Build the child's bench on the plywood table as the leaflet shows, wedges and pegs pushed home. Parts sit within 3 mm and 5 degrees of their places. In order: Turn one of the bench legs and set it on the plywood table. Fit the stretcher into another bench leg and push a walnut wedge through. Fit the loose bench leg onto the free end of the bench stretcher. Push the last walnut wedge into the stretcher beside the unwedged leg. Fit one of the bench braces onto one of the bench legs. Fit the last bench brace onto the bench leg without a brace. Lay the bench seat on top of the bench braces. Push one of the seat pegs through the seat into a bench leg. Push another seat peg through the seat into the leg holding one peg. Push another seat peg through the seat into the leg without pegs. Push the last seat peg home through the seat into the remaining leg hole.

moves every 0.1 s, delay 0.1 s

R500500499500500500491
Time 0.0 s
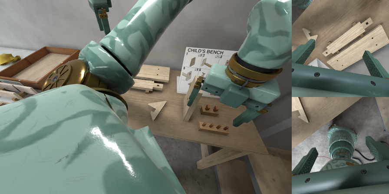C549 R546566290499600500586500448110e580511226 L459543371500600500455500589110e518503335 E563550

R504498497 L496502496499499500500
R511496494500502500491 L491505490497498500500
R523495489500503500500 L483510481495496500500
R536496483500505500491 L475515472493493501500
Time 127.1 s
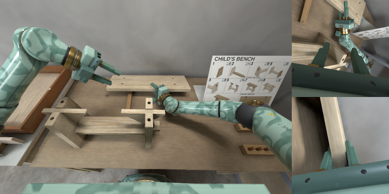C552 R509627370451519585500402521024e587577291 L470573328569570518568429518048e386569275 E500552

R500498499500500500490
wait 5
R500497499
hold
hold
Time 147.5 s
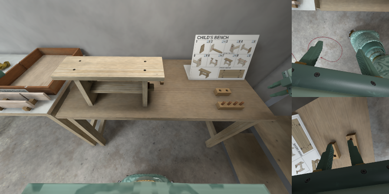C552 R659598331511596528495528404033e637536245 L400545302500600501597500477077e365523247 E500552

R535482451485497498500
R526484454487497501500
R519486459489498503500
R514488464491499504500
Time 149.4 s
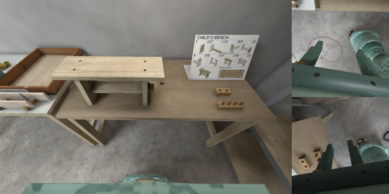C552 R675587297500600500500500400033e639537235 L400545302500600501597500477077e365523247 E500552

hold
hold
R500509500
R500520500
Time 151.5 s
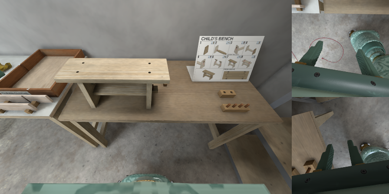C552 R675620297500600500500500400033e636540241 L400545302500600501597500477077e363523249 E500552

B525535499
B528537499
B529539500
B529541500
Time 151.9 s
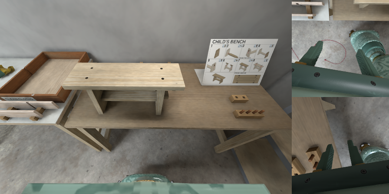C552 R675619297500600500500500400033e636540241 L400545302500600501597500477077e363523249 E500552

B530541500
B529539500
B527537500
B526535499
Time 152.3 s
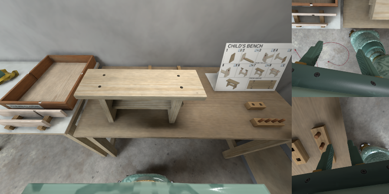C552 R675619297500600500500500400033e636540241 L400545302500600500597500477077e363523248 E500552

B523532499
B520528500
B517523500
B513517500
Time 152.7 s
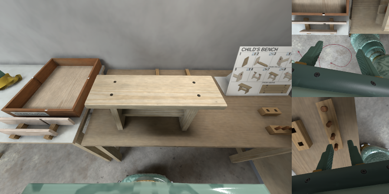C552 R675619297500600500500500400033e638540240 L400545302500600500597500477077e364523248 E500552

B508511500
B504505500
hold
hold
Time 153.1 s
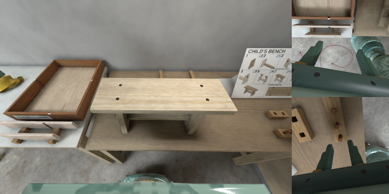C552 R675619297500600500500500400033e639540239 L400545302500600500597500477077e365523247 E500552

hold
hold
R499504500500500500494
R499509500
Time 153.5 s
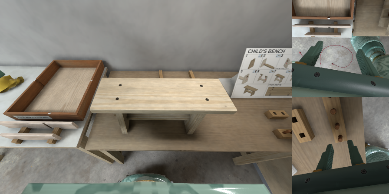C552 R675620297500600500500500400033e638540240 L400545302500600501597500477077e365523247 E500552

R499515500
R499519500
R499517500
R499514500
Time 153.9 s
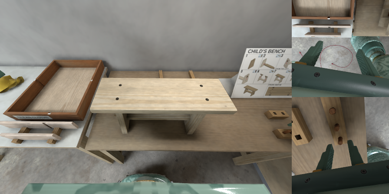C552 R674627297500600500501500400027e638541243 L400545302500600501597500477077e365523247 E500552

R500509500
R500505500
hold
hold
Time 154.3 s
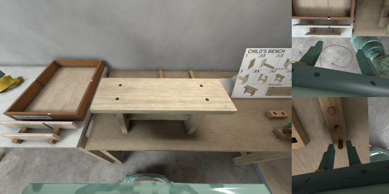C552 R674630297500600500500500400027e637542244 L400545302500600501597500477077e365523247 E500552

R500500499500501500473
hold
hold
hold
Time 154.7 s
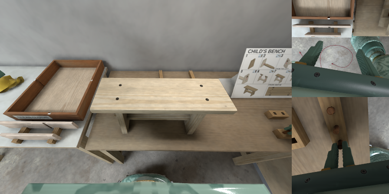C552 R674630297500600500500500400010e637542244 L400545302500600501597500477077e365523247 E500552

hold
hold
R500496500
R500491500
R500482500
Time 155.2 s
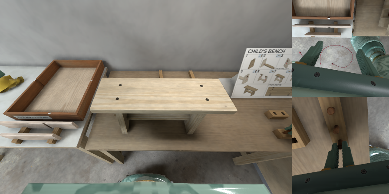C552 R674629297500600500500500400010e638541243 L400545302500600500597500477077e365523247 E500552

R499474500
R496465502
R492458506
R487454510
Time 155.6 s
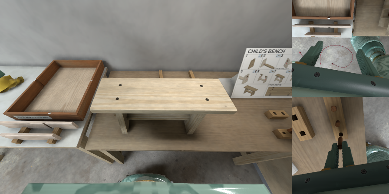C552 R673614299500600501500501400010e638539237 L400545302500600501597500477077e365523247 E500552

R482453513
R477454514
R472456515
R466460515
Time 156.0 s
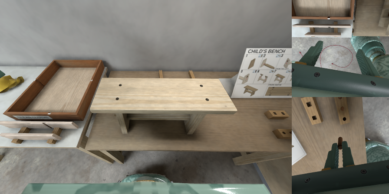C552 R663594305501600501500501400010e639537236 L400545302500600500597500477077e365523247 E500552

R460464515
R456467515
R454469515
R453474514499499501500
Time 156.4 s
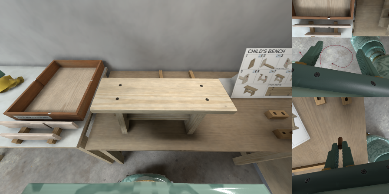C552 R645580311501600501499501400010e638535240 L400545302500600500597500477077e365523247 E500552

R450477513
R449479512e496489518 Le501500500
R448480512e495487520
R448482512
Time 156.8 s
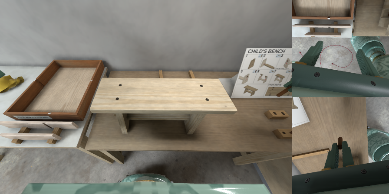C552 R623570317501600500500500400010e637531247 L400545302500600501597500477077e365523247 E500552

R448484512
R447486511
R447488510
R446489510
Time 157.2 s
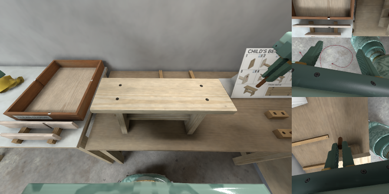C552 R600564322501600500500500400010e632526259 L400545302500600500597500477077e365523247 E500552

R446489510
R445490510
R446491510
R445492509500500500500
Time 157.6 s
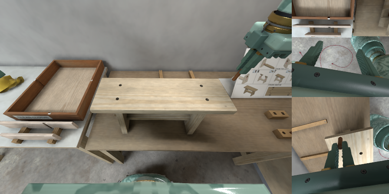C552 R576560326500600500500500400010e623522274 L400545302500600501597500477077e365523247 E500552

R446494508
R446495508
R445495508
R446496507
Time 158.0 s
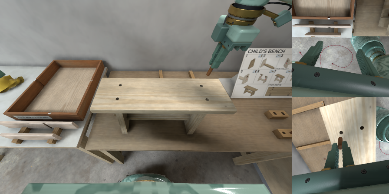C552 R552557330501600500500500400010e609519289 L400545302500600501597500477077e365523247 E500552

R445497507
R445498507
R445499506
R445500505
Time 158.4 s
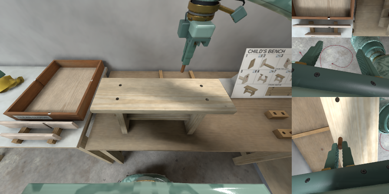C552 R528557332501600499500499400010e590517299 L400545302500600501597500477077e365523247 E500552

R445501505
R445502504
R445504503
R445507501
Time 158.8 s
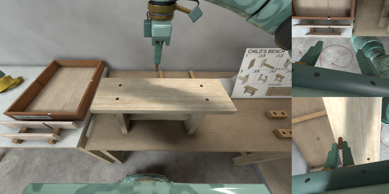C552 R503558334501600500500500400010e568516305 L400545302500600501597500477077e365523247 E500552

R447509499e450508503
R451512495
R457515492
R468515491
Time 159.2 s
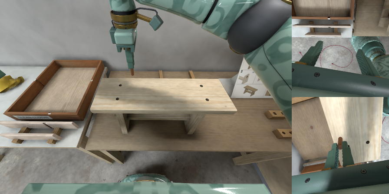C552 R482563332501600500500500400010e548520305 L400545303500600501597500477077e365523247 E500552

R480511493
R491506496
hold
hold
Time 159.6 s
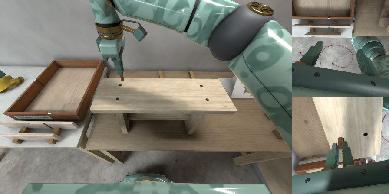C552 R476566329500600500500500400010e543522304 L400545303500600501597500477077e365523247 E500552

hold
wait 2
R502499500
hold
hold
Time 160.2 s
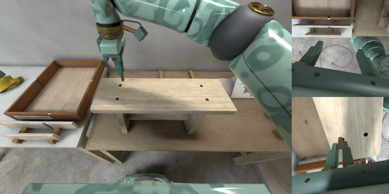C552 R476566330500600500500500400010e544522304 L400545303500600501597500477077e365523247 E500552

hold
R498501499
R497503498
R495506498
R493508498
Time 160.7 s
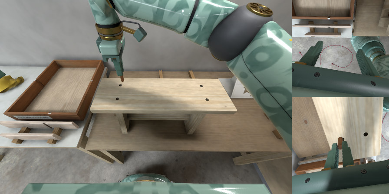C552 R475567329500600500500500400010e542523304 L400545303500600501597500477077e365523247 E500552

R493508498
R495507499
R498506499
R499506499
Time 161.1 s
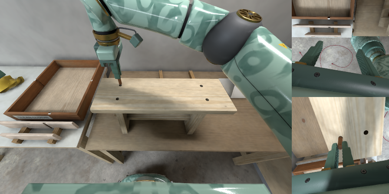C552 R473571329500600500500500400010e541525304 L400545303500600501597500477077e365523247 E500552

R500506500
R500508500
R501511500
R501513500
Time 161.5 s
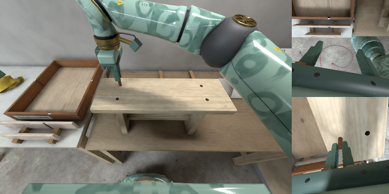C552 R473574329500600500500500400010e541527305 L400545303500600501597500477077e365523247 E500552

R500514500
R500514499
R500511500500500500500
R500506500
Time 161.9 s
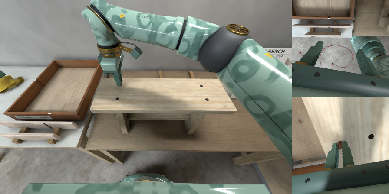C552 R473581329500600500500500400010e541531305 L400545303500600501597500477077e365523247 E500552

R500503500
hold
hold
hold
